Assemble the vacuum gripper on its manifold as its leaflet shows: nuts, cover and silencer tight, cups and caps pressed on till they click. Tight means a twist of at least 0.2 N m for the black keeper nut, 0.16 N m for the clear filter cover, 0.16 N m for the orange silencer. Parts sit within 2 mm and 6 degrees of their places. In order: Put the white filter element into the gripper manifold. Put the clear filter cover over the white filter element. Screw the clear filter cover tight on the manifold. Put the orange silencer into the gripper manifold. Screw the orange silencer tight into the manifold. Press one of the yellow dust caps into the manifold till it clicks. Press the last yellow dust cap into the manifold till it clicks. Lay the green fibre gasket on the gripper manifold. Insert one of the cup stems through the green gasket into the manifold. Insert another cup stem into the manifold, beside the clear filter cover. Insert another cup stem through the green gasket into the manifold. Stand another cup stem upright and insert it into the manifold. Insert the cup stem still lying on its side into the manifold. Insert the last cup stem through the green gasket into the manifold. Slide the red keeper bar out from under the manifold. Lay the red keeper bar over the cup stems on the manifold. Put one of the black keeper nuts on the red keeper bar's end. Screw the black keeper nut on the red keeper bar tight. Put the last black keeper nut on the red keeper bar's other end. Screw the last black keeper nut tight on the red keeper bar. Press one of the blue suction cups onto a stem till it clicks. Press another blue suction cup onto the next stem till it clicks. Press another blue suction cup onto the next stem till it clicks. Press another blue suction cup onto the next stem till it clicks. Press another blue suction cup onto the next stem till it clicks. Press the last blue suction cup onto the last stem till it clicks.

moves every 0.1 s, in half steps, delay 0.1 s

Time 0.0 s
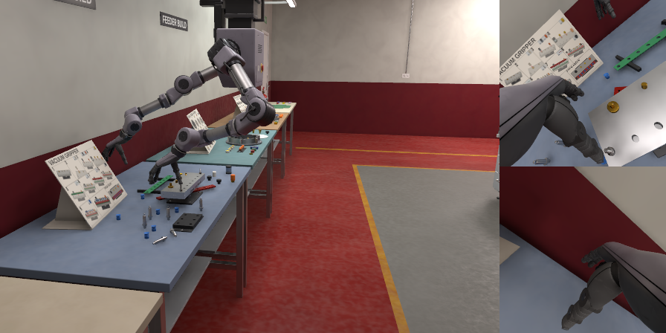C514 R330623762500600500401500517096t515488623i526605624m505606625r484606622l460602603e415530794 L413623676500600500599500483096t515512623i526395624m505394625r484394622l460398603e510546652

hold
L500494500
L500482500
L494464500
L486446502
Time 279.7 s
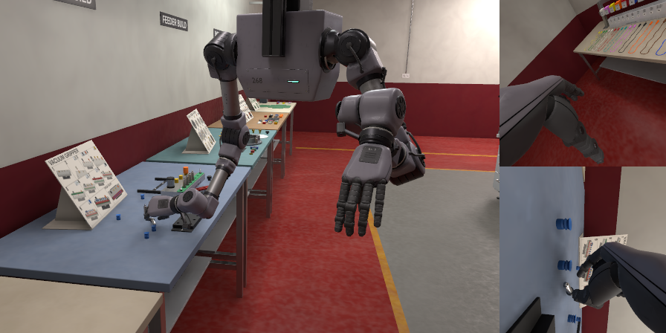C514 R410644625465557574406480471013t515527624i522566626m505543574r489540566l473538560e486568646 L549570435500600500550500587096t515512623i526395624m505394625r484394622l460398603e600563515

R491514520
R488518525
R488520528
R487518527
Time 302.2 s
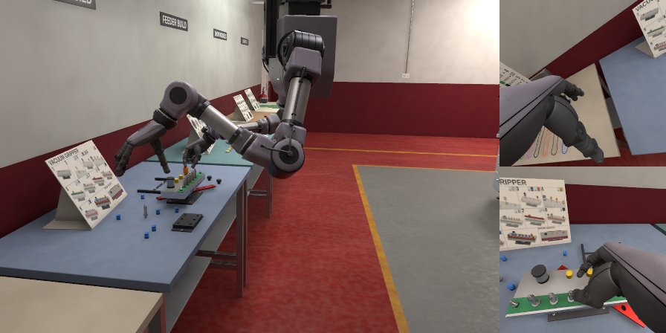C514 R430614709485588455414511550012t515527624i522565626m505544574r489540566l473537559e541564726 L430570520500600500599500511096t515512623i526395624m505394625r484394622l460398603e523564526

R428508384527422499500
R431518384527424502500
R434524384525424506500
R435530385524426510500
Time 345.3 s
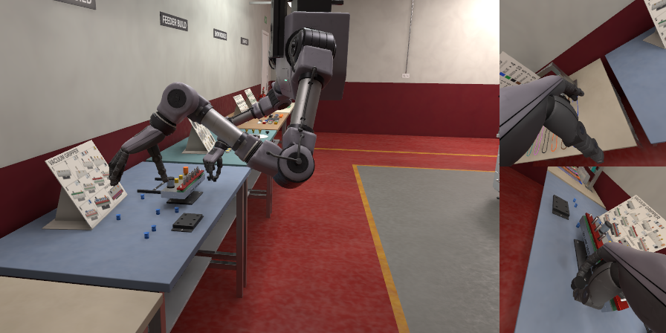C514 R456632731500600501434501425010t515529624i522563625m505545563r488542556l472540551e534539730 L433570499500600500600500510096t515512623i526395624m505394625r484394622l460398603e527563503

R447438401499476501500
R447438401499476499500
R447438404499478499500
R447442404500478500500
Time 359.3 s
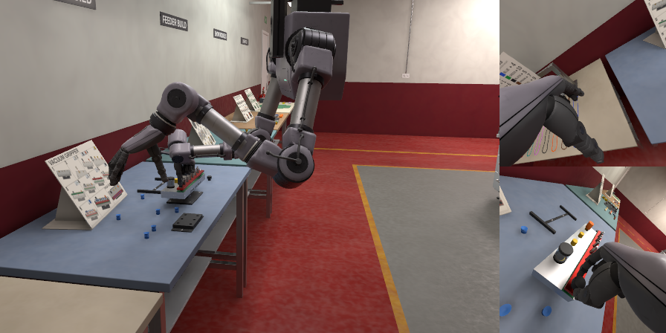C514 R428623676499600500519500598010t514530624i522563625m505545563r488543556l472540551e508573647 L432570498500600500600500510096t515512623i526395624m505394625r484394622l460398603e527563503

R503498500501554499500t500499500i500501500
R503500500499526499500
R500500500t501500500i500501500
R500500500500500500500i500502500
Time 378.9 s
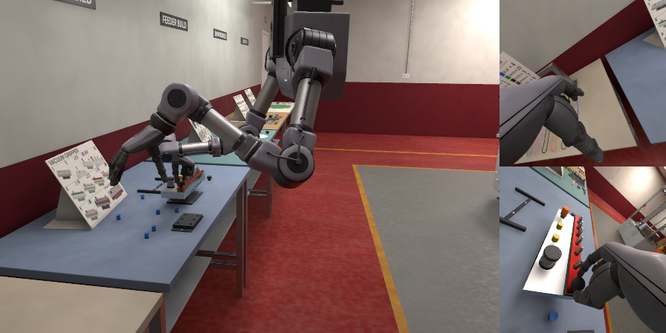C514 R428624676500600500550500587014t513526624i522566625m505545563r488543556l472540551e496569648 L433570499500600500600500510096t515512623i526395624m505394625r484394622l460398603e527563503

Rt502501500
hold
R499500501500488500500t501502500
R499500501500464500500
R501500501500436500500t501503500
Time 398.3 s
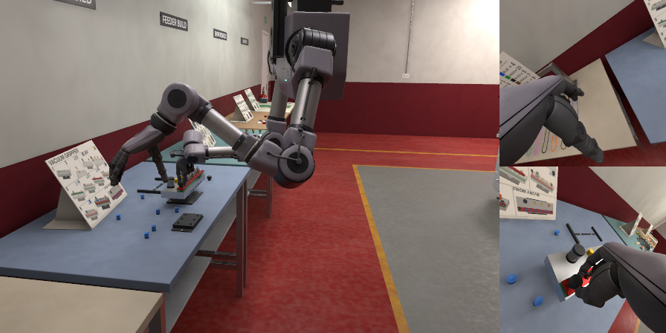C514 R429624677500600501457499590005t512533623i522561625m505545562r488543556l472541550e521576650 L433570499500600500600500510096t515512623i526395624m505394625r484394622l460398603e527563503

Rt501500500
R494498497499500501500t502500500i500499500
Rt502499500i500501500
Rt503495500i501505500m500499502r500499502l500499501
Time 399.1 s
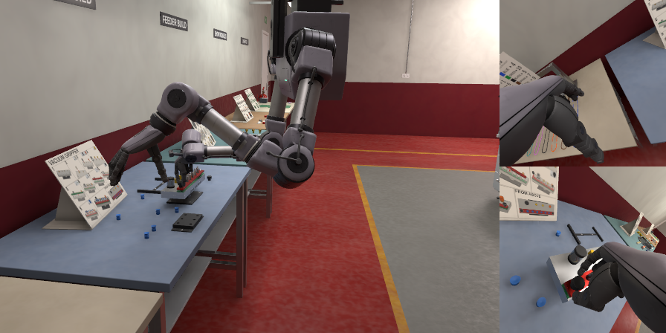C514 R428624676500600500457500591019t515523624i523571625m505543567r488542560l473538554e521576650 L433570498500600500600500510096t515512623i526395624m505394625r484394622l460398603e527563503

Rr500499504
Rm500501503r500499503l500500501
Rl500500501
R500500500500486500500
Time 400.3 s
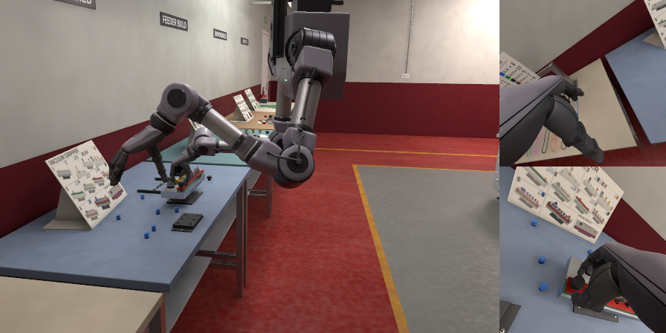C514 R427624677501600501408500539020t515522624i523570625m505544574r489540566l473538559e532577664 L433570498500600500600500510096t515512623i526395624m505394625r484394622l460398603e527563503

R499500499i500501500l500500501
Rt500498500m500500501l500500501
hold
hold
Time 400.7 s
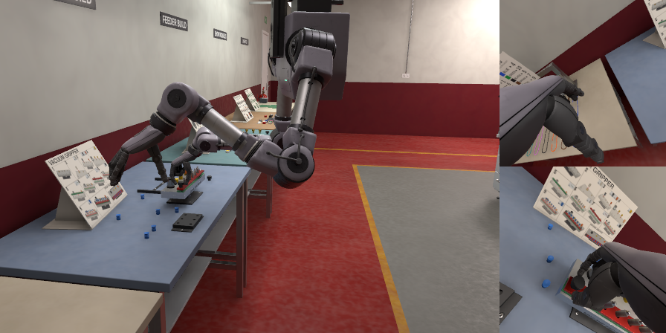C514 R427624677500600500401500517018t515524624i522569625m505543574r489540566l473538560e532577669 L433570498500600500600500510096t515512623i526395624m505394625r484394622l460398603e527563503

R500500497
Rt500501500
Rt500505500i500496500
Rt500508500i499493500
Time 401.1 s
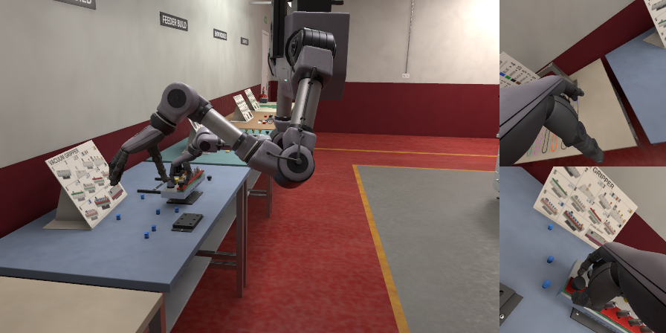C514 R427624676500600500402500517018t515524624i522569625m505544575r489540566l473538560e532577668 L433570498500600500600500510096t515512623i526395624m505394625r484394622l460398603e527563503

Rt500511500i499490500
Rt500503500i500496500
Rt501512496i499489496m500500498r500500498l500500498
Rt503525490i498477489m500500497r500500497
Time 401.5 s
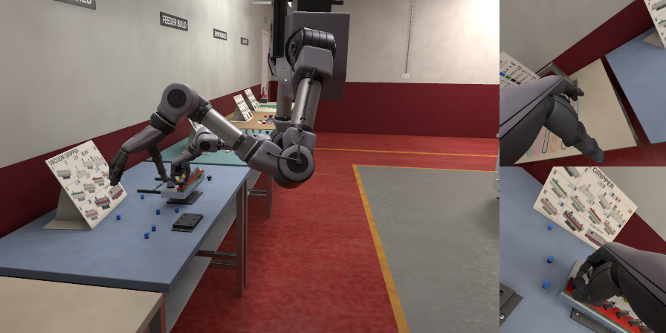C514 R427624676500600500402500517011t515528625i522565626m505544575r489540566l473538560e532577668 L433570499500600500600500510096t515512623i526395624m505394625r484394622l460398603e527563503

Rt504534484i497469483m500500497l500500497
Rt504533485m500500497r500500497
R499498501500506500500t505534485i497468484m500500497r500500497l500500498
R499498501500514500500m500500497l500500498
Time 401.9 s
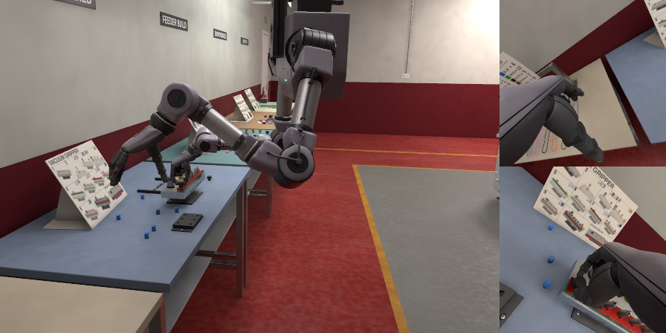C514 R427624676500600500402500518008t514530623i522563625m505544571r489540563l473538557e532577668 L433570498500600500600500510096t515512623i526395624m505394625r484394622l460398603e527563503

R500498503500524500500t506534485m500500497r500500497l500500498
R500498503500530500500
R500498503501534499500t508534485m500500497r500501497l500501498
R500498503501534499500
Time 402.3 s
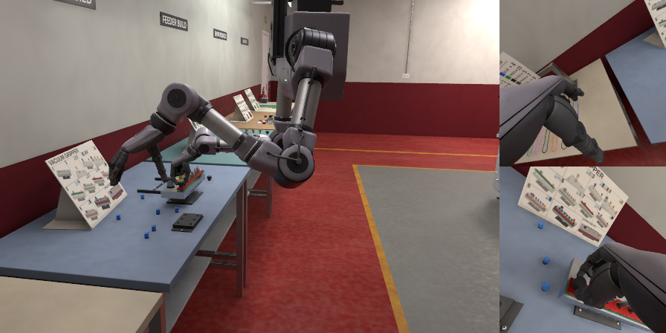C514 R427624676500600499406500535008t511531623i522563625m505544567r489540559l473538555e532577664 L433570498500600500600500510096t515512623i526395624m505394625r484394622l460398603e527563503

R500498503501532501500t510534485m500500497r500501498l500501498
R501498504501534501500
R501498504501534499500t513534485m500501498r500501498l500501498
R503498503501532499500
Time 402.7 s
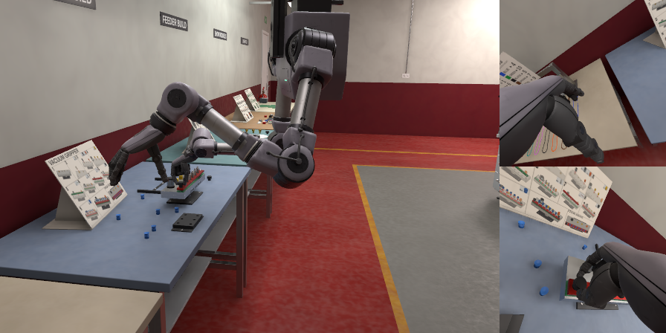C514 R427624676499600500417500556007t508531623i522562625m505544564r488542557l473539553e530577659 L433570498500600500600500510096t515512623i526395624m505394625r484394622l460398603e527563503

R503498503501526499500
R503498503500518500500
R501500501500496500500t516533485m500500499r500501500l500501499
hold
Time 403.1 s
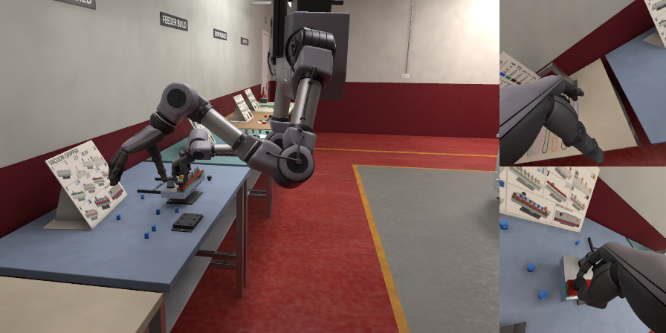C514 R427624676500600500426500567007t507532623i522561624m505545563r488542556l472539551e527577655 L432570498500600500600500510096t515512623i526395624m505394625r484394622l460398603e526563503

Rt518534485
hold
hold
R501500501500510500500
R501500501500518500500
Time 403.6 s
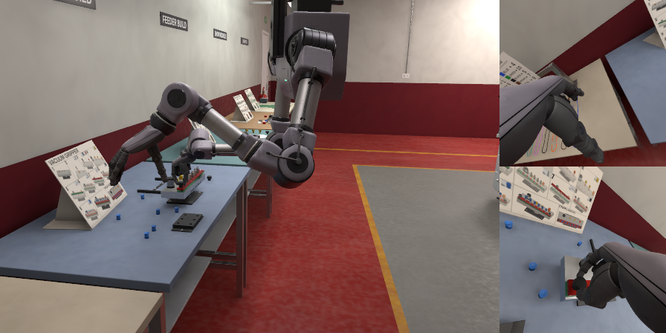C514 R427624676499600500423500564007t509531623i522562625m505545563r488543556l472540550e528577656 L433570498500600500600500510096t515512623i526395624m505394625r484394622l460398603e527563503

R500500500500522500500t518535484i498469484
R501500499500520500500
hold
R500500500500506500500
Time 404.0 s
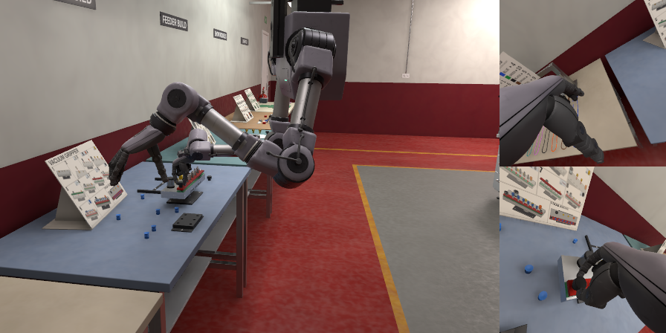C514 R427624676499600500431500573007t509531623i522562625m505545563r488543556l472540550e526577654 L433570499500600500600500510096t515512623i526395624m505394625r484394622l460398603e527563503

Rt519535483i498468483
hold
hold
R500500500500500500500t511519494i499483493
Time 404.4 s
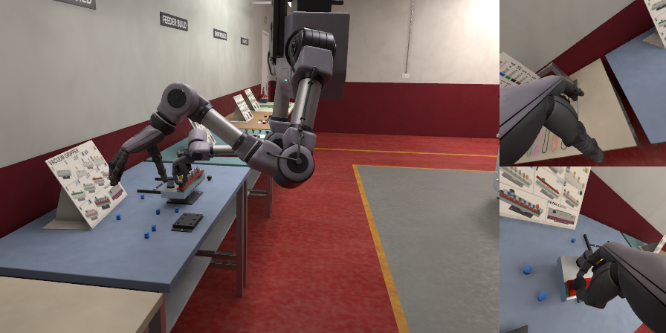C514 R427624676499600500432500574007t509531623i522562625m505545563r488543556l472540550e526577653 L433570499500600500600500510096t515512623i526395624m505394625r484394622l460398603e527563503

R500500500500498500500t499500500i500499500
R500500500500498500500i500501500
R500500500501498499500t500499500
R501500501501496499500i500501500
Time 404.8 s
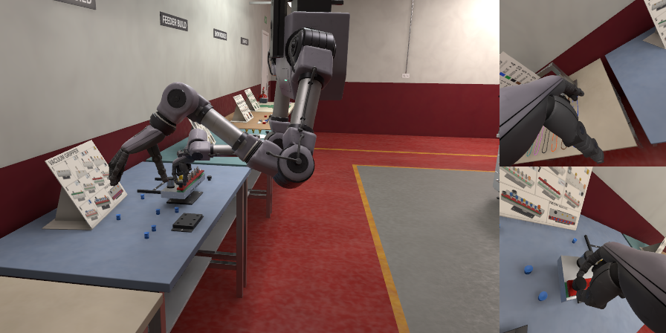C514 R427624676499600500431500573010t507529624i522563625m505545563r488543556l472540550e526577654 L433570499500600500600500510096t515512623i526395624m505394625r484394622l460398603e527563503

R500500500500496500500t501499500
R501500501500496500500t501495500i500504500m500500501
R500498500500496500500t505492500i501507500m500499505r500498504l500499504
R500490500t506494500i501508500m500498507r500499505
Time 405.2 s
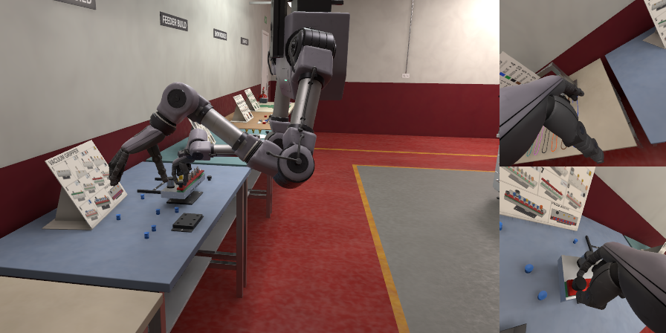C514 R427624676500600500429499571012t508528624i522565625m505545563r488543556l472540550e527577654 L433570499500600500600500510096t515512623i526395624m505394625r484394622l460398603e527563503

R500478500t505498501i500503501m500498508r500499505l500499504
R500460500t502498501i500503501m500500506r500499505l500499504
R500448500t501499500i500501500m500501504r500499505l500499504
R499452499t501499500i500500499m500501503r500499504l500499504
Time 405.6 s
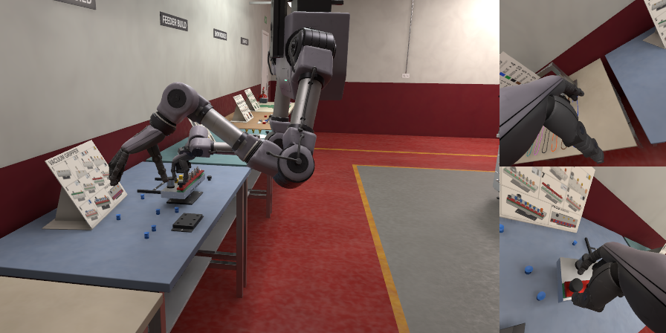C514 R427619676500600500428499570020t514522624i523572626m505542571r488542562l473539555e527577654 L433570499500600500600500510096t515512623i526395624m505394625r484394622l460398603e527563503

R500466500i500499500
R500482500r500499501
hold
hold
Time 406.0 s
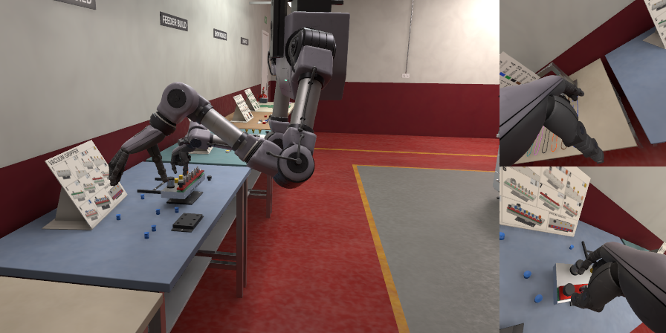C514 R427612676500600500428499570022t515521624i523572626m505543574r489540566l473538559e526577654 L433570499500600500600500510096t515512623i526395624m505394625r484394622l460398603e527563503

hold
B501496500
B504484499
B507468499
B510454498
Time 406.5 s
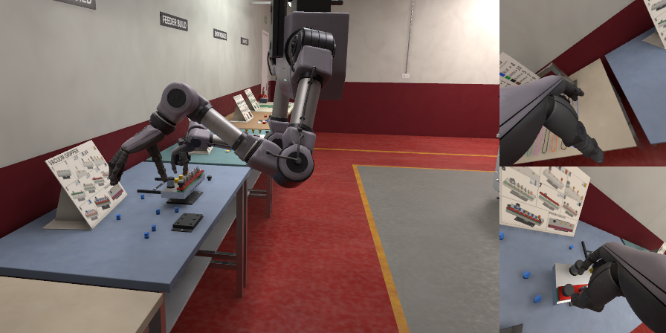C514 R427612677500600500428500570022t515521624i523572626m505543574r489540566l473538559e525577656 L432570500500600500600500510096t515512623i526395624m505394625r484394622l460398603e526563505

B511449498
B510451498
B508461499
B504479499
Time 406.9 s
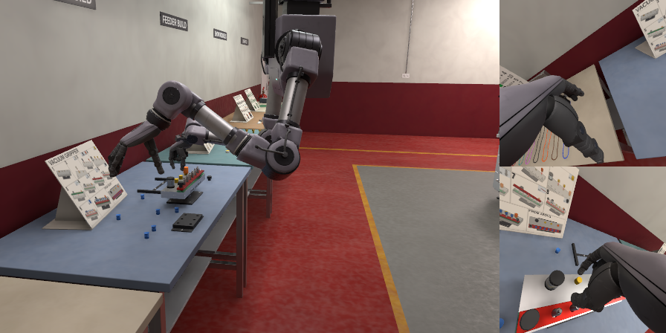C514 R421612698500600500429499570022t515521624i523572626m505543574r489540566l473538559e519577675 L425570521500600500600500509096t515512623i526395624m505394625r484394622l460398603e519563525

hold
hold
hold
R499500501
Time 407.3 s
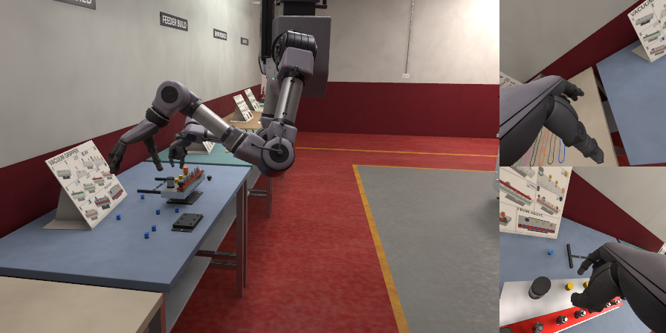C514 R420612703500600500429500570022t515521624i523572626m505543574r489540566l473538559e518577680 L424570526500600500600500509096t515512623i526395624m505394625r484394622l460398603e517563530

hold
hold
R504498513500502500500
R511498531500504500500
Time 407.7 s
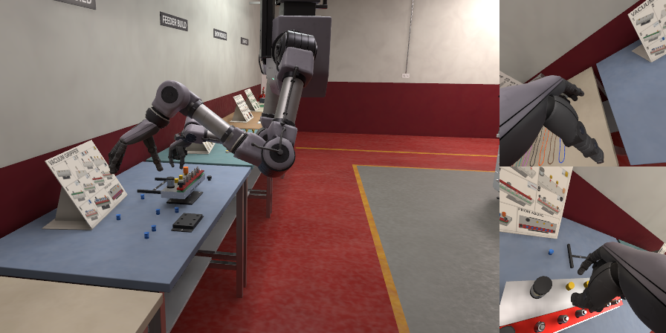C514 R420612703500600500429500570022t515521624i523572626m505543574r489540566l473538559e518577680 L424570526500600500600500509096t515512623i526395624m505394625r484394622l460398603e518563530

R520496558500508500500
R528494581500510500500
R533490601500514500500
R537488617500516500500
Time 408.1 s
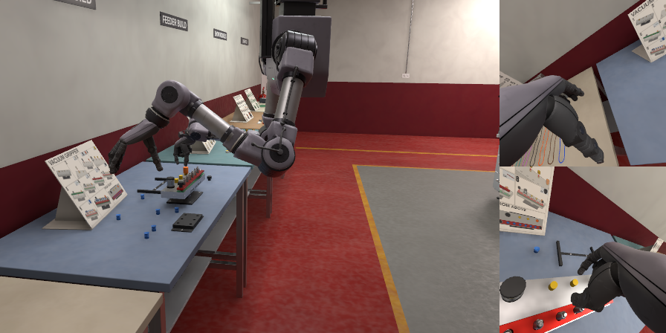C514 R424611716499600500433499574022t515521624i523572626m505543574r489540566l473538559e521577691 L424570526500600500600500509096t515512623i526395624m505394625r484394622l460398603e518563530

R538490621500516500500
R535496615500516500500
R536510610500516500500
R534524606501516499500
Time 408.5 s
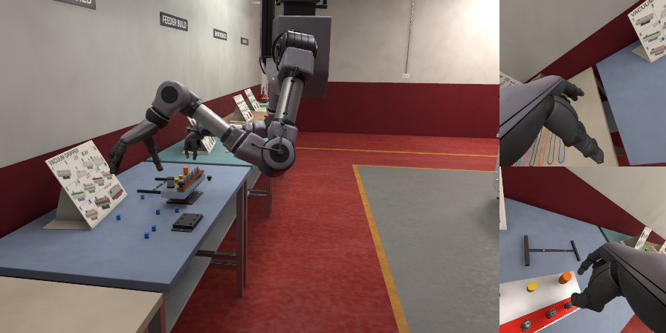C514 R431610738499600500441500581022t515521624i523572626m505543574r489540566l473538559e528570719 L424570526500600500600500509096t515512623i526395624m505394625r484394622l460398603e518563530

R534542603500516497500
R531556603500516500500
R532564600500516500500
R534568603500516500500
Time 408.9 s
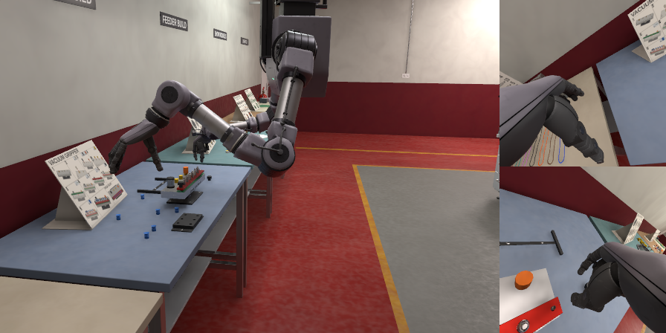C514 R438619762500600500452500588022t515521624i523572626m505543574r489540566l473538559e532560736 L424570526500600500600500509096t515512623i526395624m505394625r484394622l460398603e518563530

R532568600501516501500
R530566593501514501500
R525560576501512501500
R520552561500510500500
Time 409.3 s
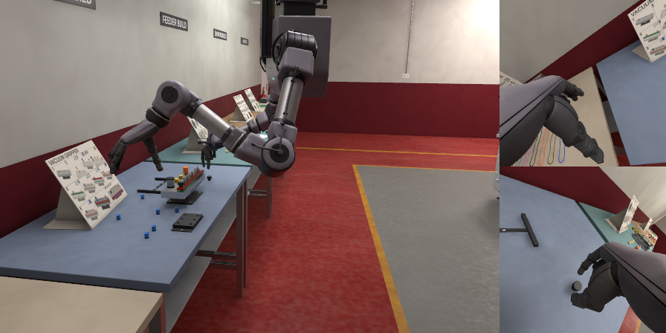C514 R445633782500600499462501592022t515521624i523572626m505543574r489540566l473538559e531557740 L424570526500600500600500509096t515512623i526395624m505394625r484394622l460398603e518563530

R512540536
R505526514503502500500
hold
hold
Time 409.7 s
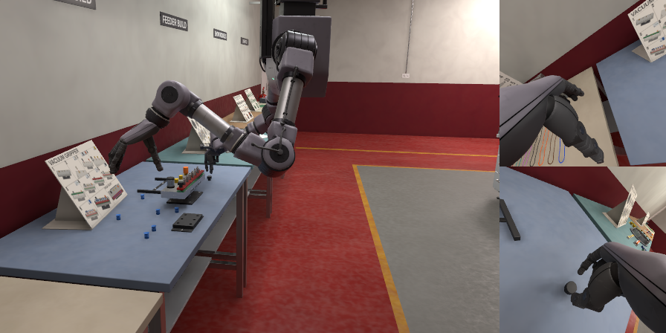C514 R447640789500600500465500594022t515521624i523572626m505543574r489540566l473538559e527559738 L424570526500600500600500509096t515512623i526395624m505394625r484394622l460398603e518563530

hold
hold
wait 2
R500508500
R500518500
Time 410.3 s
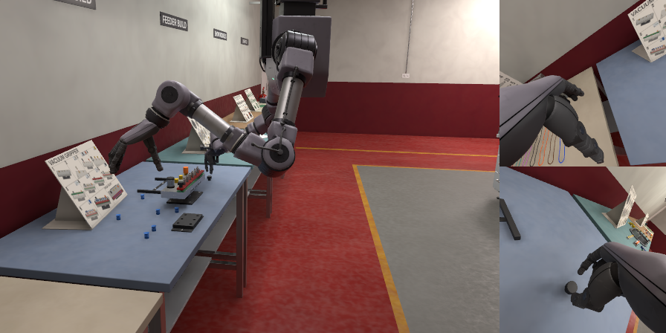C514 R447640788500600500465500594022t515521624i523572626m505543574r489540566l473538559e527559738 L424570526500600500600500509096t515512623i526395624m505394625r484394622l460398603e518563530

R500528500
R499534501t500502500i500497500
R500530500t500505500i499494500
R500520500500500500500t500508500i499494500
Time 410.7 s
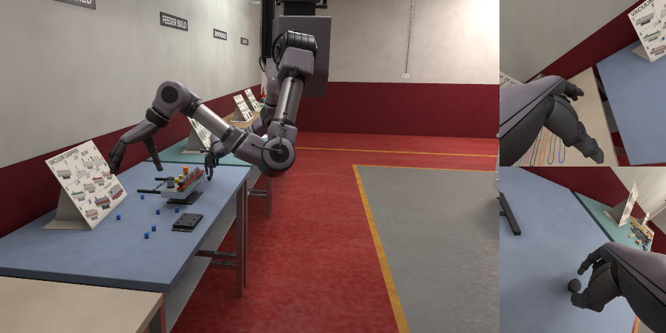C514 R447645789500600500465500594021t515521624i523571626m505543574r489540566l473538559e524562735 L424570526500600500600500509096t515512623i526395624m505394625r484394622l460398603e518563530

R501510501t500510500i499494500
Rt500504500i499494500
Rt500499500i500497499
R500502500t501505498i499491497m500500499r500500499l500500499
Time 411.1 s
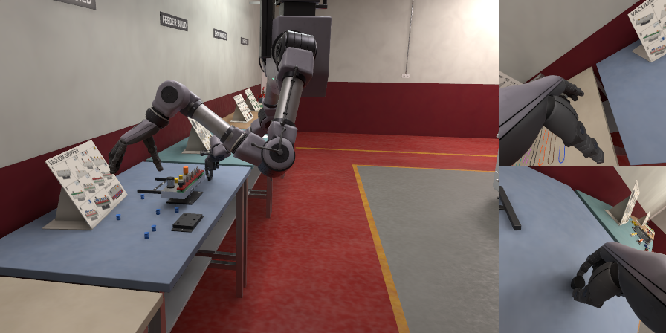C514 R447648789500600500465500594011t515529625i522565626m505543574r489540566l473538559e522563733 L424570526500600500600500509096t515512623i526395624m505394625r484394622l460398603e518563530

Rt502513496i499487495m500500497r500500497l500500497
Rt502519494i499484494
Rt502517495m500500497r500500497
Rt503517495m500500497r500500497l500500498
